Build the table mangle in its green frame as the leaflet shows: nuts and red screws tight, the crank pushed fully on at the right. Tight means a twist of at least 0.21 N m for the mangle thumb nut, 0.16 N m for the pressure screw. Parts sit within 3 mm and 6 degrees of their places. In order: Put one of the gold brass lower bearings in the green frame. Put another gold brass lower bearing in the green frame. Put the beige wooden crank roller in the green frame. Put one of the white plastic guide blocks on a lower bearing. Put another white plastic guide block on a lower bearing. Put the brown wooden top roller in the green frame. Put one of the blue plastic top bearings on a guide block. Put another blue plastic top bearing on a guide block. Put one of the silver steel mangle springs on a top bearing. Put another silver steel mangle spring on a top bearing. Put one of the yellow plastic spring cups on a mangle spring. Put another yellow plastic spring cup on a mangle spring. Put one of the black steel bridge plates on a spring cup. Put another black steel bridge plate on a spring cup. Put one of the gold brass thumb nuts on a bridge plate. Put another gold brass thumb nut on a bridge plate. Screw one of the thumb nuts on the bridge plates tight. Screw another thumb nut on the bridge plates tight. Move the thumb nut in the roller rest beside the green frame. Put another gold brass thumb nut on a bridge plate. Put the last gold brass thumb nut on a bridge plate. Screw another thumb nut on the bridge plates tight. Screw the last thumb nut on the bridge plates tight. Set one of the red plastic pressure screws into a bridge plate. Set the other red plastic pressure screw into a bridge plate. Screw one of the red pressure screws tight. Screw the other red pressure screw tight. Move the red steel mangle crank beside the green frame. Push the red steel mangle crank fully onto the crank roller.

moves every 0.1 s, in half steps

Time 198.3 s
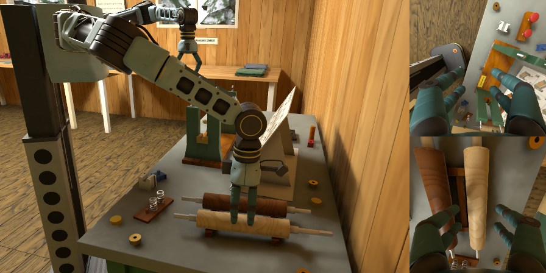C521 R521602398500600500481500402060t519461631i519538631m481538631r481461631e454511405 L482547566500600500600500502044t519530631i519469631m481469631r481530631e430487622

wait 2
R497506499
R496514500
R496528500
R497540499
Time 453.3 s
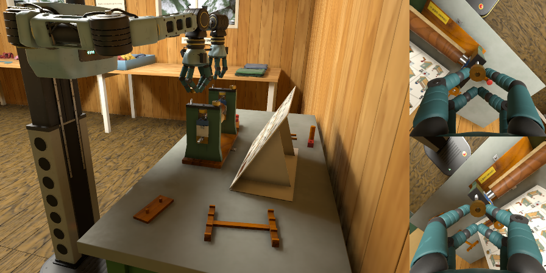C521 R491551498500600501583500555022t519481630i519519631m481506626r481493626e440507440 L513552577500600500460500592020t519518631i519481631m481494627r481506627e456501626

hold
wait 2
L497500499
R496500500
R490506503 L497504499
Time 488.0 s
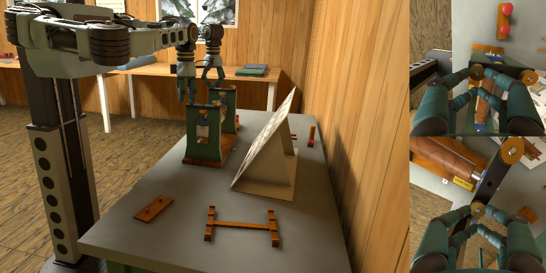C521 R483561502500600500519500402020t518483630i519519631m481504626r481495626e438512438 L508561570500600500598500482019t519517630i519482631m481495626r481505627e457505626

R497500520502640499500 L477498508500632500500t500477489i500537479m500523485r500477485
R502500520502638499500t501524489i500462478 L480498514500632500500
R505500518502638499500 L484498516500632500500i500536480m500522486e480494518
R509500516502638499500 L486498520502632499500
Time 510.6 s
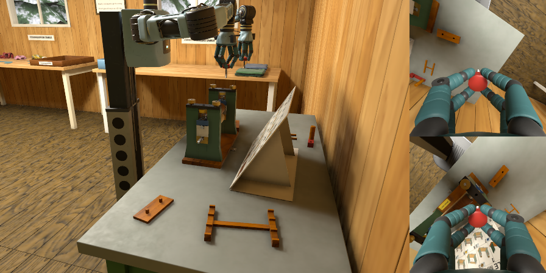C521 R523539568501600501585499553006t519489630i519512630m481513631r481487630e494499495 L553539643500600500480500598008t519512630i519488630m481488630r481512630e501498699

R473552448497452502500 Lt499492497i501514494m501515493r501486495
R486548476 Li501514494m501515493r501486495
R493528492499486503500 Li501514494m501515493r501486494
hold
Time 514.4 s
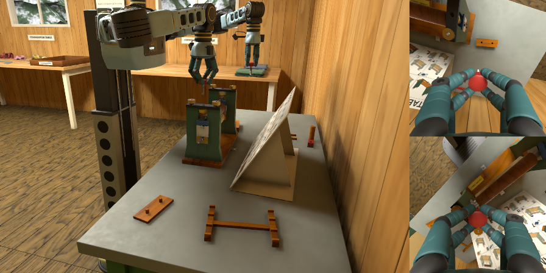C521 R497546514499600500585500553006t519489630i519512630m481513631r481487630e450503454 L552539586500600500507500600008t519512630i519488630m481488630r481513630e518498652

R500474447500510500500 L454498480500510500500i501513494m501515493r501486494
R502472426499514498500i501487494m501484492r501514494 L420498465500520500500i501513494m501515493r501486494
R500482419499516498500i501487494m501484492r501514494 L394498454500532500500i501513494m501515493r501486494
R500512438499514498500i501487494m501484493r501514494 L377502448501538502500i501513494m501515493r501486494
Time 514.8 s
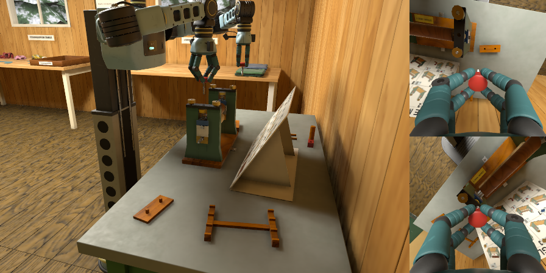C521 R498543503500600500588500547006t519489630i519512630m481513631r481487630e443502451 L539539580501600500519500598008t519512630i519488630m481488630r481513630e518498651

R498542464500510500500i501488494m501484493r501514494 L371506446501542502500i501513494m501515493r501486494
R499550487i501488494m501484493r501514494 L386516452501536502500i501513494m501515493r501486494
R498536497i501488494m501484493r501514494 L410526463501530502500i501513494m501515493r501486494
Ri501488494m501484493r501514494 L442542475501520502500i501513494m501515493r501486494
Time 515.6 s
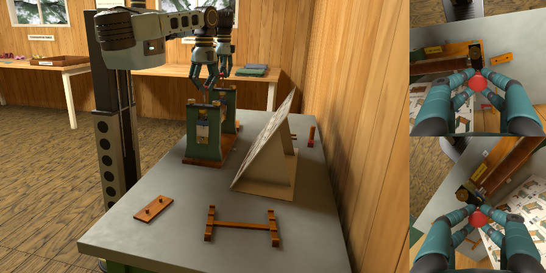C521 R498550500500600500590500544006t519489630i519512630m481513631r481487630e440505450 L520549572500600500542500591008t519512630i519488630m481488630r481513630e520502646

Ri501488495m501484493r501514494 Li501513494m501514493r501486494
Ri501488495m501484494r501514494 Li501513494m501514493r501486494
Ri501488495m501484494r501514494 Li501513494m501514494r501486494
Ri501488495m501484493r501514494 Li501513494m501514494r501486494
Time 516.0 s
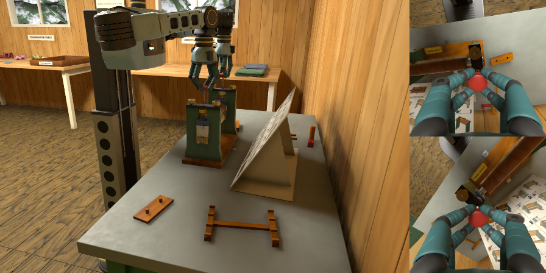C521 R498550500500600500590500544006t519489630i519512630m481513631r481487630e440505450 L520550572499600500542500591008t519512630i519488630m481488630r481513630e520502646

Ri501487495m501484493r501514494 Li501513494m501514494r501486494
R496502497i501487495m501484493r501514494 Li501513494m501514494r501486494
R495502496i501487495m501484493r501514494 Li501513494m501514494r501486494
Ri501487495m502484493r501514494 Li501513494m501514494r501486494
Ri502488494m502484493r502514494 Li501513494m501514494r501486494
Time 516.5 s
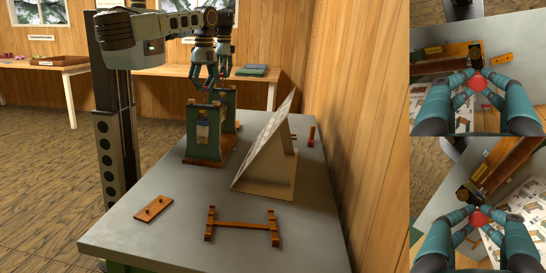C521 R498550500500600500590500544006t519489630i519512630m481513631r481487630e440505450 L520550572499600500542500591008t519512630i519488630m481488630r481513630e520502646

Ri502487494m502484493r502514494 Li501513494m501514494r501486494
Ri502487494m502484493r502514494 Li501513494m501514494r501486494
Ri502488495m502484493r502514494 Li501513494m501514494r501486494
Ri502488495m502484493r502514494 Li501513494m501514494r501486494
R497502499503500501500i502488495m502484493r502514494 L498504497504500503500i501513494m501514494r501486494
R497506499505500502500i502488494m502484493r502514494 L500510496505500504500i501513494m501514494r501486494
R497512499i502487494m502484493r502514494 L500516496i501513494m501514494r501486494
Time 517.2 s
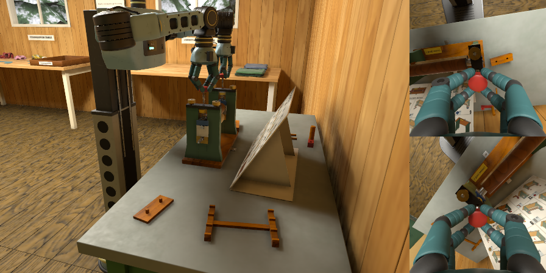C521 R498550500499600501590500544006t519489630i519512630m481513631r481487630e440505449 L520550572498600501542499591008t519512630i519488630m481488630r481513630e520502646

R497516499i502487494m502484493r502514494 L501518497i501513494m501514494r501486494
Ri502488495m502484493r502514494 Li501513494m501514494r501486494
Ri502488495m502484493r502514494 L497506499i501513494m501514494r501486494
Ri502488495m502484493r502514494 Li501513494m501514494r501486494
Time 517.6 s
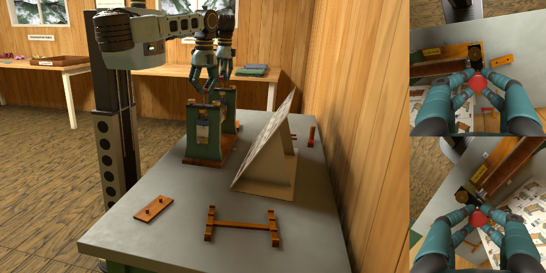C521 R498552500499600502590500544006t519489630i519512630m481513631r481487630e439506449 L520553572497600502542499591008t519512630i519488630m481488630r481512630e520503645

Ri502487494m502484493r502514494 Li501513494m501514494r501486494
Ri502487494m502484493r502514494 Li502513494m501514494r502486494
Ri502487494m502484493r502514494 Li502513494m501514494r502486494
Ri502487494m502484492r502514494 Li502513494m502514494r502486494
R497502499i502487494m502484492r502514494 L499502498i502513494m502514494r502486494
R497504499500532500500i502487494m502484493r502514494 L499502498501530502500i502513494m502514494r502486494
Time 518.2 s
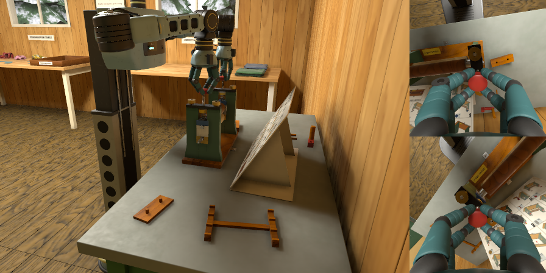C521 R498552500499600502590500543006t519489631i519512630m481512631r481487630e439506449 L520553572498600502543499590008t519512630i519488630m481488630r481512630e520503645

R497504499502578499500i502488494m502484493r502514494 L498502497501578502500i502513494m502514494r502486494
R498502497502620499500i502488494m502484493r502514494 L498502497501620502500i502513494m502514494r502486494
R496500497502642499500i502488494m502484493r502514494e500494500 L496502497500642500500i502513494m502514494r502486494e503496501
R497500499500650500500i502488494m502484493r502514494 L496502497500648500500i502514494m502514494r502486494
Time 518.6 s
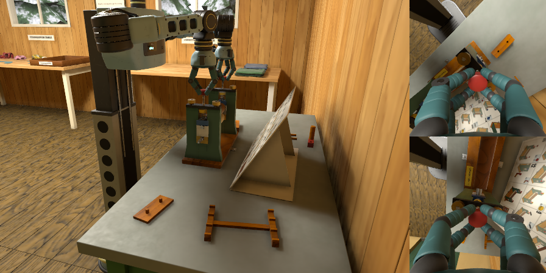C521 R498553500501600502598500478006t519489631i519512630m481513631r481487630e439506449 L520553572499600503589499545008t519512630i519488630m481488630r481512630e520504645

R497500499502650499500i502487494m502484493r502514494 L496502497500650500500i502514494m502514494r502486494
R497500499502650499500i502487494m502484493r502514494 L496502497503650501500i502514494m502514494r502486494
R497500499502650499500i502487494m502484493r502514494 L496502497503650501500i502514494m502514494r502486494
R497500499500652500500i502487494m502484493r502514494e511494503 L496502497502650499500i502514494m502514494r502486494
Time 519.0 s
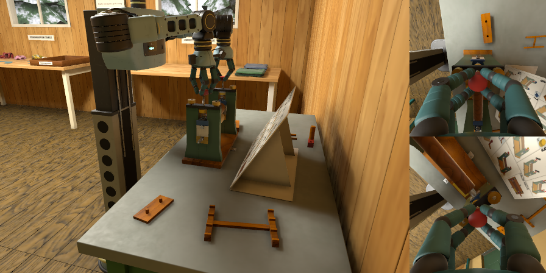C521 R498553500502600501545500411006t519489631i519512630m481513631r481487630e438506449 L520553572502600504592500460008t519512630i519488630m481488630r481512630e520503644

R497500499499652498500i502487494m502484493r502514494 L496502497500650500500i502514494m502514494r502486494
R497500499499652498500i502487494m502484493r502514494 L496502500500650500500i502514494m502514494r502486494
R497500499501650497500i502487494m502484493r502514494 L496502500501650502500i502514494m502514494r502486494
R497500499502650499500i502487494m502484493r502514494 L497502499500650500500i502514494m502514494r502486494e495498516
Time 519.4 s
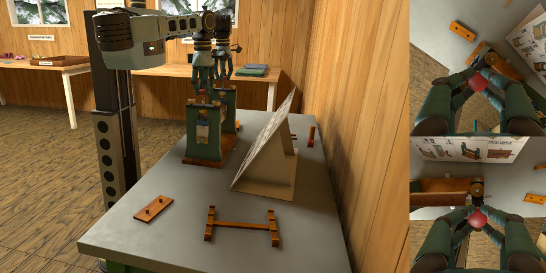C521 R498553500503600498459500409006t519489631i519512630m481513631r481487630e439505449 L520553572504600501528500404008t519512630i519488630m481488630r481512630e520504646

R497500499502650499500i502487494m502484493r502514494 L497502499500652500500i502514494m502514494r502486494
R497500499500652500500i502487494m502484493r502514494 L497502499500652500500i502514493m502514494r502486494
R497500499500652500500i502487494m502484493r502514494e517494506 L497502499500650500500i502514493m502514494r502486494
R497500499500652500500i502488494m502484493r502514494 L497502499500650500500t499492496i502514493m502514494r502486494
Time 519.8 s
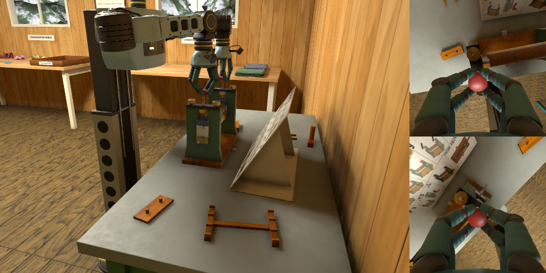C521 R498553500500600497404500474006t519489631i519512630m481513631r481487630e440505450 L520553572503600498443500418008t519512630i519488630m481488630r481512630e519504647

R497500499500650500500i502488494m502484493r502514494 L497502499500650500500i502514494m502514494r502486494
R497500499500650500500i502488494m502484493r502514494 L498502501500650500500i502514494m502514494r502486494
R497500499500652500500i502488494m502484493r502514494 L498502501500650500500t499492497i502514494m502514494r502486494e496500514
R497500499500652500500i502488494m502484493r502514494 L499502498500650500500i502514494m502514494r502486494
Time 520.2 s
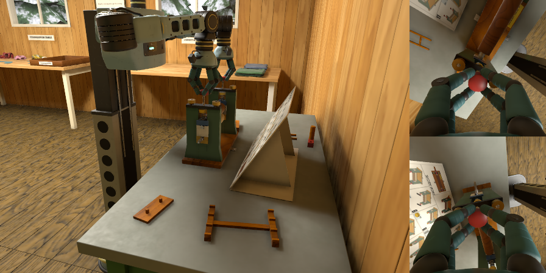C521 R498553500498600498418500558006t519489631i519512630m481513631r481487630e441505450 L520553572501600497400500491008t519512630i519488630m481488630r481512630e519504648

R497500499500652500500i502488495m502484493r502514494 L499502498500650500500i502514494m502514494r502486494
R497500499500650500500i502488495m502484493r502514494e505492502 L499502498500650500500i502514494m502514494r502486494
R497500499500650500500i502488495m502484493r502514494 L499502498500650500500i502514494m502514494r502486494
R497500499500650500500i502488495m502484493r502514494 L499502498501650502500i502514494m502514494r502486494
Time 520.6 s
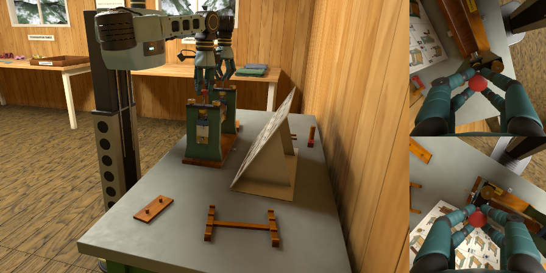C521 R498553500497600499482500598006t519489631i519512630m481513631r481487630e441505450 L520553572498600498422500563008t519512630i519488630m481488630r481512630e519505648

R499500498502650499500i502488495m502484493r502514494 L499502498501650502500i502514494m502513494r502486494
R499500498502620499500i502488495m502484493r502514494 L499502498501620502500i502514494m502513494r502486494
R497500499503574501500i502488494m502484493r502514494 L499502498500574500500i502514494m502513494r502486494
Ri502488494m502484493r502514494 Li502514494m502513494r502486494
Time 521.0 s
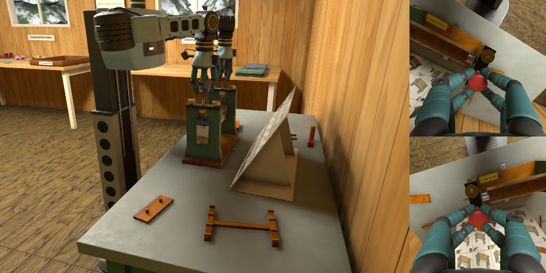C521 R498553500498600502554500584006t519489631i519512630m481513631r481487630e440505450 L520553572497600500485500599008t519512630i519488630m481488630r481512630e520505646

Ri502488494m502484493r502514494 Li502514494m502513495r502486495
Ri502488495m502484493r502514494 Li502514494m502513495r502486494
R497500499500500500500i502488495m502484493r502514494 Li502514494m502513495r502486494
Ri502488495m502484493r502514494 Li502514494m502513494r502486494
Rt498509496i502488494m502484493r502514494 L497500499500500500500i502514494m502513494r502486494
Ri503488494m503484493r503514494 Li502514494m502513494r502486494
Ri503488494m503484493r503514494 Li502514494m502513495r502486494
Ri503488495m503484493r503514494 Li502514494m502513495r502486494
Rt499507497i502490496m502487494r502511495 Lt499493498i501511496m501511496r501489496
R499500498500498500500t500503499i501496498m501495498r501504498 L499500498500496500500t500498499i501504498m501504498r501496498
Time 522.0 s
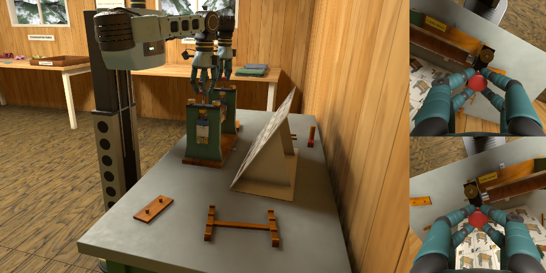C521 R498553500498600502555500583007t519489631i519512630m481513631r481487630e440505450 L520553572497600500488500599008t519512630i519488630m481488630r481512630e520505646

R499500498500490500500t500499500i500501500m500501500r500499500 L499502498500488500500t500501500i500499500m500499500r500501500
R496500497500452500500t500497500i500503500m500503500r500497500 L499502498500452500500t500503500i500497500m500497500r500503500
R496500497500410500500t500495500i500505500m500505500r500495500 L499502498500410500500t500505500i500495500m500495500r500505500
R497502499499376498500t499492500i500507500m500507500r500493500 L497502499500376500500m500496500
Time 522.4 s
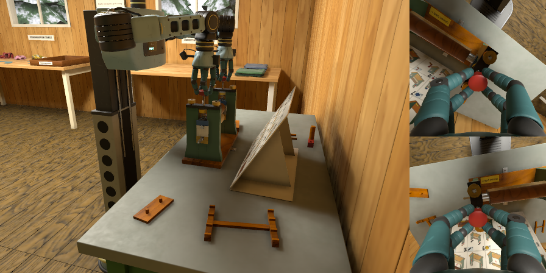C521 R498553500497600502542500591011t519487631i519514630m481515631r481485630e440505450 L520553572497600500473500596012t519514631i519486630m481486630r481514630e520506647

R497502499499362498500t499492500i500507500m500506500r500493500 L497500499501362497500
R497502499499358498500t500496500i500504501r500498501 L496500500501360497500m500499500
R497500499500356500500i500501501m500501500e512496505 L497498499501358497500t500501500i500499500m500499500r500501500
R497500499500356500500 L496500497500358500500t500502500i500498500m500498500r500502500
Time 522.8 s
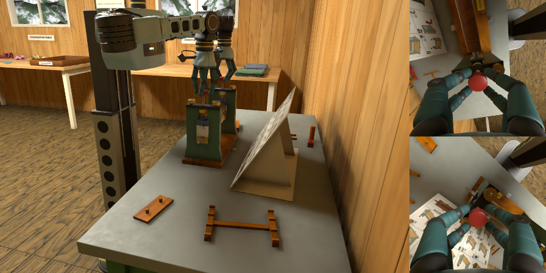C521 R498553500498600499455500589025t519479631i519521631m481521631r481479631e441506450 L520553572499600498408500539019t519518631i519482630m481482630r481518630e519506648

R499500498500358500500m500499500 L496500497500358500500i500498501m500498501r500502501
R496502497499358498500 L495500498500358500500e498492505
R496502497502358499500 L496498497502358499500
R496500497502356499500e500498500 L496498497502358499500
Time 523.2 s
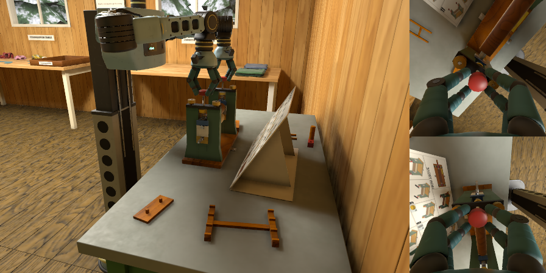C521 R498553500499600498407500537024t519480631i519520631m481520631r481480631e441506450 L520554572501600498405500468023t519520631i519480631m481480631r481520631e519505647

R496500497500356500500 L496498497502358499500
R499500498500356500500 L497500499500358500500
R497502499500358500500 L497500499500358500500
R497500499503358501500 L498500497500358500500
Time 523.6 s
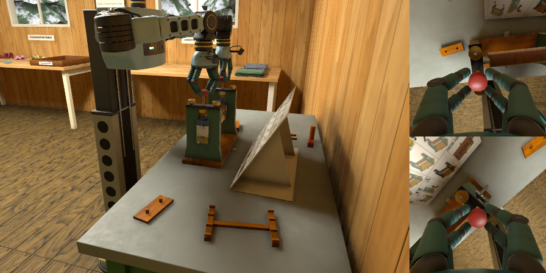C521 R498553500500600499416499446024t519480631i519520631m481520631r481480631e440506450 L520553572501600500470500405023t519520631i519480631m481480631r481520631e520504647

R496500497501358502500 L498500497500358500500
R496500497500358500500e502494499 L498500497500358500500
R496502497500356500500 L497498499500358500500e498498505
R497502499500356500500 L497498499500358500500
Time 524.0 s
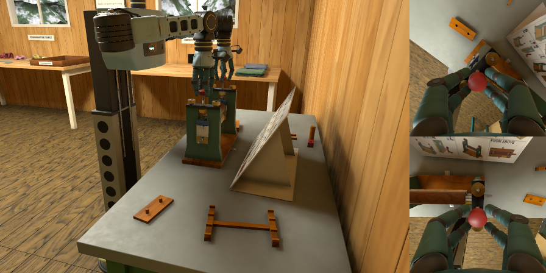C521 R498553500500600499484499401024t519480631i519520631m481520631r481480631e440506449 L520553572501600500550500414023t519520631i519480631m481480631r481520631e520505646

R499500498501356502500 L497498499500358500500
R498500497501358502500 L496500497500358500500
R498500497500358500500 L498500497500358500500
R496500497500358500500 L499500498500358500500
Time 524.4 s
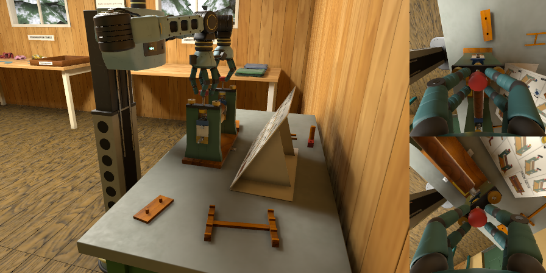C521 R498553500500600500563500422024t519480631i519520631m481520631r481480631e440506449 L520553572500600501598500479023t519520631i519480631m481480631r481520631e520505646

R497502499500358500500 L497500499499358498500
R497502499500356500500 L497500499499358498500
R497502499500356500500 L496500497499358498500e499492510
R497500499500356500500 L498500497500358500500
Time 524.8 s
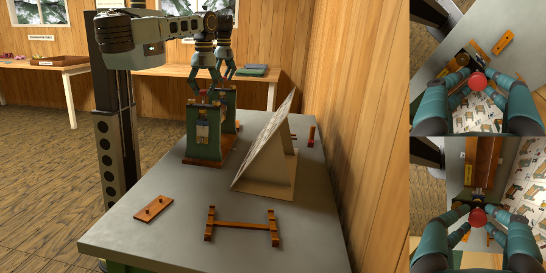C521 R498553500500600500600500495024t519480631i519520631m481520631r481480631e440506449 L520553572501600500581499558023t519520631i519480631m481480631r481520631e520505646

R496500497500362500500e509492504 L497500499500364500500
R497500499500400500500 L497500499500400500500
R499500498500444500500 L497500499
L497500499500480500500
